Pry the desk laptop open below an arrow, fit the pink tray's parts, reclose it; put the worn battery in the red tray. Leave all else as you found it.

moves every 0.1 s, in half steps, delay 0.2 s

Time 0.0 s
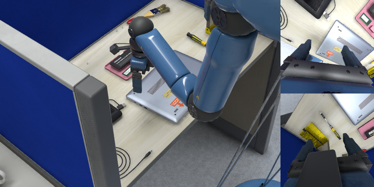C546 R567762604496600505404498471094e613719536 L492768524496600507527495596094e537726455

hold
R505510487500512500500
R512524467498530501496
R515536450496554502500
R517540444495578502480
R516540447495594502500
R515536454496598502472
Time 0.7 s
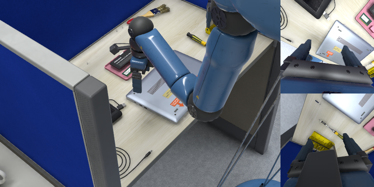C546 R570768596497600504400497502093e616722530 L492768524496600506527495596094e537726455

R514534457496598502500
R514532457495598502484
R514534457495598502500
R513534459496598502489
R512534458497598499500
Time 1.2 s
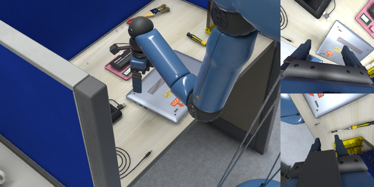C546 R574778583498600502442497582044e623726519 L492768524496600506527495596094e537726455

R512538458496598500500
R511546465496596502500
R510558472497592499500
R505558482497572499500
R501552493500546500500
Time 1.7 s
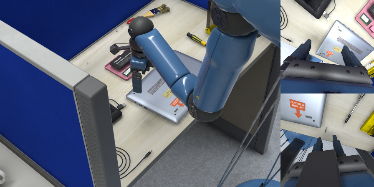C546 R577790572499600501531500595034e628727511 L492768524496600507527495596094e537726455

R499536498500524500500
R500514500
hold
R500498500500500500500
hold
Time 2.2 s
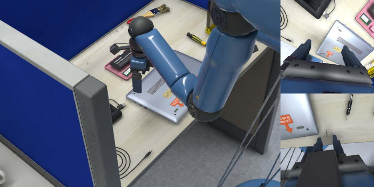C546 R577800571500600500558500581034e628727511 L492768524496600506527495596094e537726455

R500500500500500500484
R498508501500506500500
R496520502500514500482
R496524502500512500500
R498520501500506500500
R498514501
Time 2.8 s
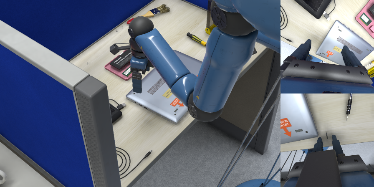C546 R577803571500600500563500577024e628727512 L492768524496600507527495596094e537726455

R500510500
R500506500
hold
hold
R502504499500500500484
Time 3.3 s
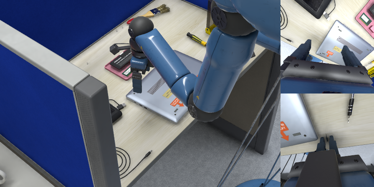C546 R576805571500600500565500576016e627727513 L492768524496600507527495596094e537726455

hold
hold
hold
hold
R500504500
hold
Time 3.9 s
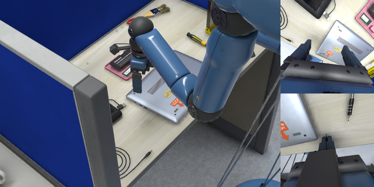C546 R576805571500600500565500576003e627727513 L492768524496600507527495596094e537726455

hold
R502468499 L478508499507486510497
R498430496501504502500 L453518497512472523491
R491398484505520507500 L429522492522460536500
R484382468510538513500 L412516488532452547484
R475378452514554522500 L405502483540452552500
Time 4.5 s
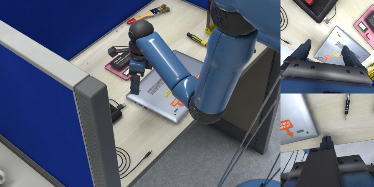C546 R576798571499600501566500575003e628727511 L487770524487599510517492598094e539726453

R468382437515566529500 L405488483548456555491
R465384430513570534500 L418468483558464558500
R464386428511566535500 L441450489564478557491
R467394429507556532500 L480440500566498550500
R470402430503544527500 L514436507567512543492
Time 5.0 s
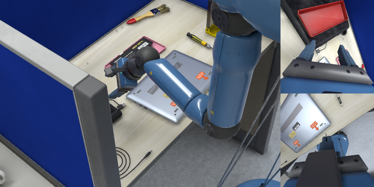C546 R569766557482597518594511533003e641727499 L462769521437571531489452587070e548728439

R479430448499526518500 L532452508551518528500
R490462472499510507500 L536476508529518511500
R494480485 L532486508518516505500
R493484488 L530488509515514504500
R495484489 L530490509514514503500
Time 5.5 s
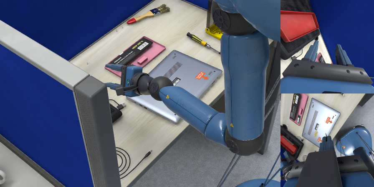C546 R562744542472591530596529502003e645727500 L465757521426527561513416553053e559726426

R496484486 L531488506515514504500
R496482486 L530486504517514504500
R496486491 L537490504516516502494
R498494496 L544496505513520499500
L551500506509522496500
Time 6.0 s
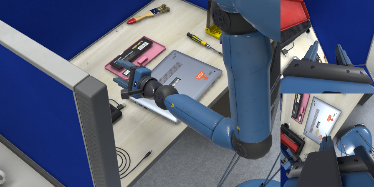C546 R561740539472591529596529502003e643727501 L473753523434515574522410538053e563725422

L553500505508522494500
L552498504511522495492
L571500502512528493500
L598504501514538487496
L618510494512546482500
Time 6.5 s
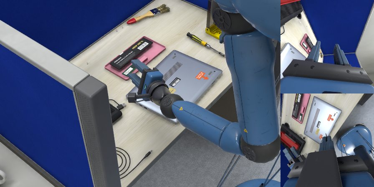C546 R561739539472591529596529502003e642727502 L487753524450508586525406523042e568723418

L623516488508546479496
L621518482505544476500
L618518475500544474500
L600516474499538477500
L577512477498528481500
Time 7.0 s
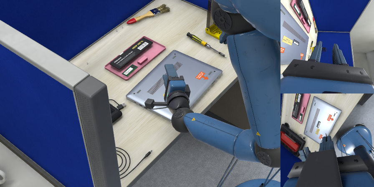C546 R561739539472591529596529502003e642727502 L517756522488505599514401507034e575719412

L548508485498518490500
L519502494498508496497
L503500501499502498497
hold
hold
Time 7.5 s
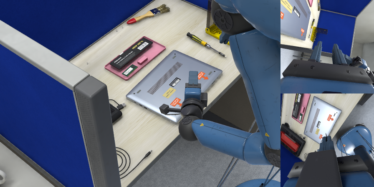C546 R561739539472591529596529502003e642727502 L535759516511507599501400507034e579716409

hold
hold
B500500501
B501497507
B502492517
R500500500 B504486528
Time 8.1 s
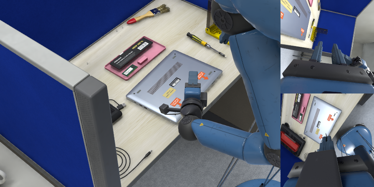C546 R560739539472591529596529502003e642727502 L535759517511507599500400507031e579717409

B506482538
B508478548
L501500502 B509474557
B510470564
B511468569
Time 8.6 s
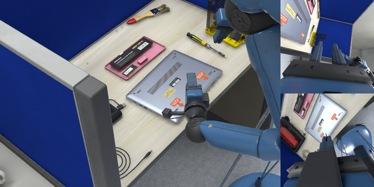C546 R555739540468591525594529516003e641727513 L532759514497507600499400507031e589717414

B512467573
B513466576
B513465577
B513465576
B513467573
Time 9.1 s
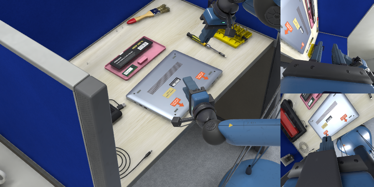C546 R543739540462591515587529541003e634727537 L529759510469507595498400507031e611717428

B512469569
B510472563
B508475556
B507478548
B506482538
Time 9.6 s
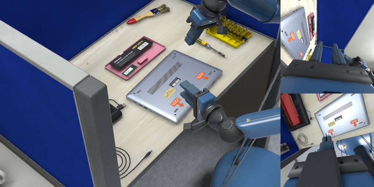C546 R532739538460591505573529562003e619727559 L526759504445507583496400506031e627717448

B504487528
B502493517
hold
hold
hold
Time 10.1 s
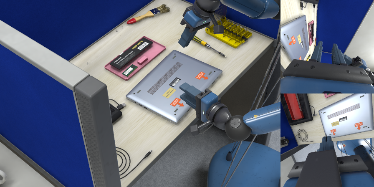C546 R527739536459591500565529570003e611727568 L525759502436507577495400506031e633717459

hold
hold
hold
hold
hold
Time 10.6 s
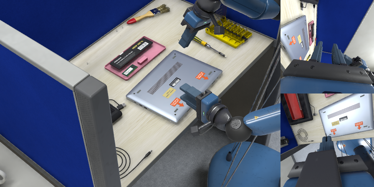C546 R527739535459591500565529570003e611727568 L525759501436507577495400505031e633717459

hold
hold
R500508500e500510500 L500508500e500510500
R500524500e500524500 L500524500e500524500
R500538500e500536500 L500536500e500536500
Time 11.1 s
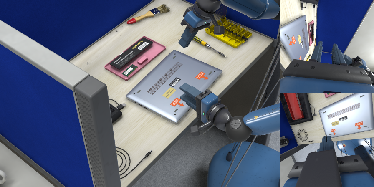C546 R527739535459591500565529570003e611727568 L525759501436507577495400505031e633717459

R500546500e503540503 L500546500e497542499
R500548500e505540502 L500550500e496544500
R500546500e503540503 L500546500e497542499
R500542500e500540500 L500540500e500540500
R500536500e499540498 L500538500e502540499
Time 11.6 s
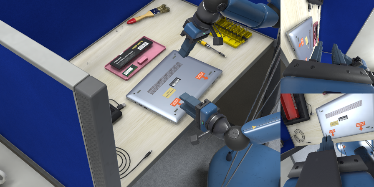C546 R527751535459591500565529570003e611736569 L525771501436507577495400505031e632726459

R500536500e499540498 L500538500e502540499
R500538500e500540500 L500538500e502540499
R500540500e500540500 L500540500e500540500
R500538500e499540498 L500538500e502540499
R500528500e494542496 L500528500e504538500
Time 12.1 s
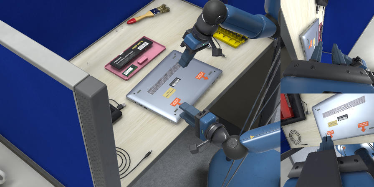C546 R527762535459591500565529570003e612748569 L525782501436507577495400505031e632737459

R500514500e494528496 L500514500e506524499
hold
hold
hold
hold
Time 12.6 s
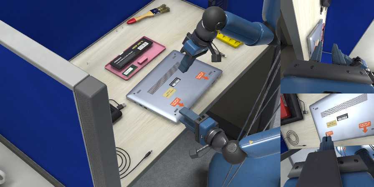C546 R527767535459591500565529570003e610756568 L525787501436507577495400505031e633745459

R500480500498500501500
R501464497496498502500
R506482489492496501500
R512512477488494503500
R523546462475488507500
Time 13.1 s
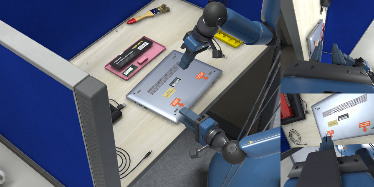C546 R528763534458591498564531570003e609756567 L525787501436507577495400505031e633745459

R533574446461482511500
R542586442451480513500
R548590444447478514500
R547590453451478513500
R543586464457482512500 L500500500
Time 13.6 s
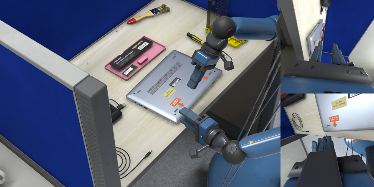C546 R536779522454581464551557564003e628752577 L525787501436507577495400505031e633745459

R522570480473490508500
R500554491486496504500
R486542493
R485534496
R490520498
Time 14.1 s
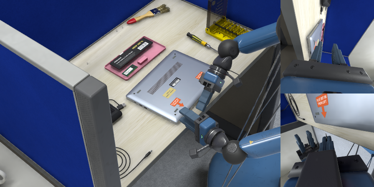C546 R541799515454564439539577551003e642746579 L525787501436507577495400505031e633745459

hold
hold
hold
R495502504
R490502507
R490500507
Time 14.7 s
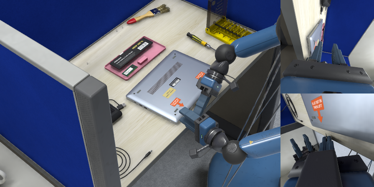C546 R540802514454564439539577551003e639747578 L525787502436507577495400505031e633745459

R492500506
R492500508
R493500505502500499500
R496500502513500490500
R498500501524500481500
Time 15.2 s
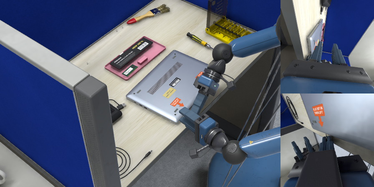C546 R537803516454564439539577551003e639748575 L525787501436507577495400505031e633745459

R500500500532500477500
R500500500533500477500
R498500501533500475500
R499500503533500475500
R500498500532500477500
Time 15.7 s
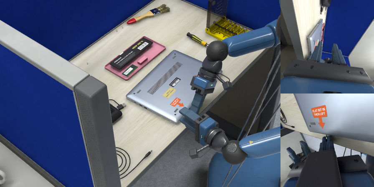C546 R537803516466583455550556566003e629751576 L525787502436507577495400505031e633745459

R500498500532500477500
R500498500530498478500
R500498500526498480500
R499496498515498489500
hold
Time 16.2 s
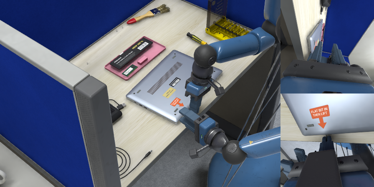C546 R537803517488598484560520578003e611755569 L525787501436507577495400505031e633745459

hold
R500496500507500495500
R500494500515500489500
R499494498
R499494498504500498500
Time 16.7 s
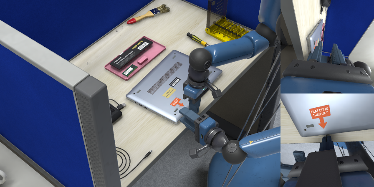C546 R537803517495600492560509579003e605756565 L525787502436507577495400505031e633745459

hold
hold
R502494499493500494500
R500492500490500487500
R500490500488500483500
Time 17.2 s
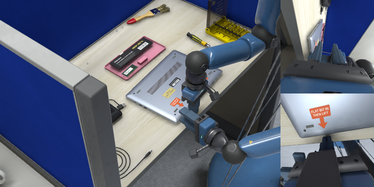C546 R537803517499600497560503580003e603756563 L525787502436507577495400505031e633745459

R498490501488500483500
R501496502488500483500
R500496500489500485500
R500496500494500492500
R500500500498500496500
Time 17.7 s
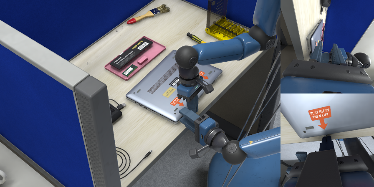C546 R537801517513598486561503579003e599756562 L525787501436507577495400505031e633745459

hold
hold
R503502501506500515500 L502502505
R503504501512500527500 L505504511
R502504499510502533500 L507506510499502498500
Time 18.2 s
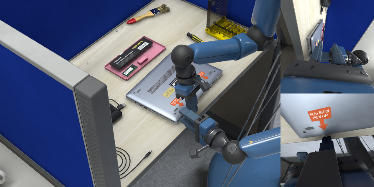C546 R537801517517597483561503579003e598756561 L525787501436507577495400505031e633745459

R500500500503502531500 L507504510
R498494501487500530500 L503504512
R498490501469500529500 L504506514
R500486500461500530500 L506506513502502499500
R500484500459500531500 L506504513
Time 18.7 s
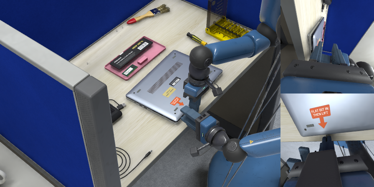C546 R537801516490598485559518579003e609756568 L527788504437508577494400506031e633745455

R500482500461500530500 L505504511499502498500
R497482499462502528500 L505506511
R496482500472502521500 L505506511
R496480502486502513500 L501504513
R498478501495500504500 L490504522
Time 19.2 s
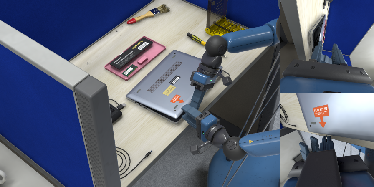C546 R537797516464580452548560564003e631751576 L528790508439508578493400505031e632745450

R499480503 L479504531
R498488501 L471504534
L470502537
R500500500 L472502536
L477502532500500500469
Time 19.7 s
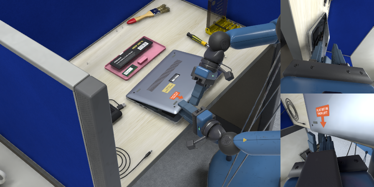C546 R536792517460575447545567559003e635750576 L524791515439508579493400505031e626747444

L486502519
hold
hold
hold
hold
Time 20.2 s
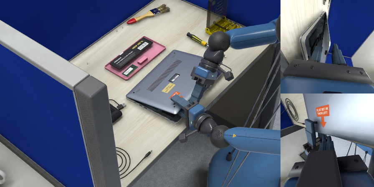C546 R536792517460575447545567559003e635750576 L519792521439508579493400505031e618750442

hold
hold
hold
hold
R507500495 L500498500503500501500
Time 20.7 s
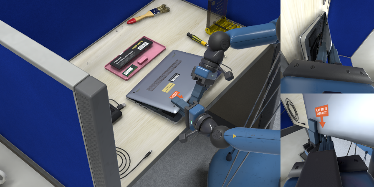C546 R536792517460575447545567559003e635750576 L519792521439507579494400504012e618750443

R513500490 L500496500509500505500
R517498488 L501494502513500505500
R518500492502500499500 L501490502513500505500
R528506510512498488500 L500486500509500505500
R540512533526498475500 L500484500505500502500
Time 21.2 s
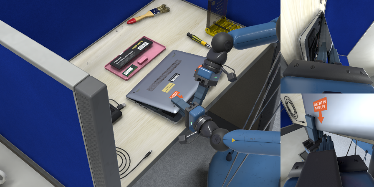C546 R539792515460575447545566560003e635749578 L519790521438499579497400496011e617751443

R553514551536500467500 L500486500
R564516566540500463500
R571512582540498463500 L500496500503500501500
R574506594538498466500
R571504598534498472500 L500498500
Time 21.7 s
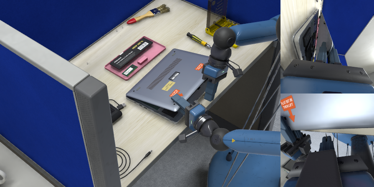C546 R553796527483594471558534574003e634749579 L519788521438496579499400494011e617751443

R568504597525500478500
R564504596518502486500
R557506595513504494500
R548512586511504500500
R538518577509504500500
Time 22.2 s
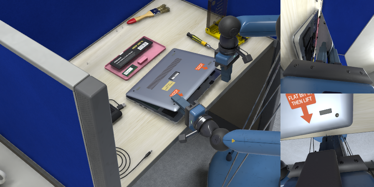C546 R571797554503600493562504578003e646745575 L519788521438496579499400494011e617751443

R520524561508504503500
R505530541506502504500
R497528523503502503500
R496522511501502502510
R499512503501500502509
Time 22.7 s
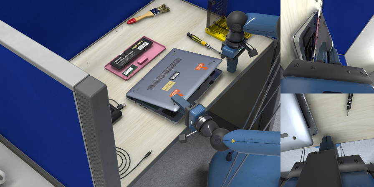C546 R578803570501600500565500576003e656739553 L519788521438496579499400494011e617751443

hold
R500500500
hold
hold
R500482500 L488488477508500508500
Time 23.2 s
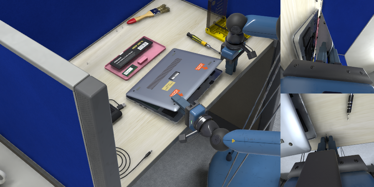C546 R577805570500600500565500576012e655739552 L519788521438496579499400494011e617751443

R500464500500498500500 L475476452513500514500
R497454497499484503500 L469472439514500518500
R493454494495468504506 L469470433514498518500
R482462488492452508500 L465476426513498514500
R468474481492440512518 L462482418511500510500
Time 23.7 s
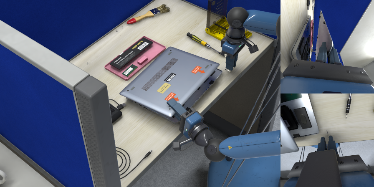C546 R577797570499600499558502581012e655739552 L514783511440483578509402485011e617752451

R463484479493434514500 L460490415
R463488479494432516512 L462496412
R464492478496432517500 L465498410
R463492481497432519512 L469498409
R462494484498432520500 L471500408500498500500
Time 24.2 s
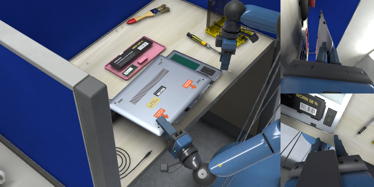C546 R568792565490599489502511599041e652741552 L504780488442475578515403480011e606754461

R460496483499434522514 L473502407498498496500
R456498484501436522500 L474506406497498493500
R457500486503442521505 L478508409497498493500
R459500487503460516500 L483506420498498495500
R467500488500476511500 L490504437498498495500
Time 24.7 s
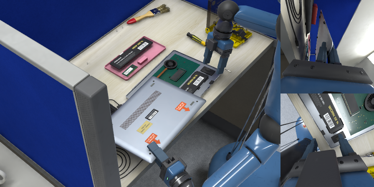C546 R557791561480596479441505581072e646745554 L497782462441480578512402483011e591756458

R482498495500488504500 L494502466
R496498500 L498498490
hold
hold
R500500500
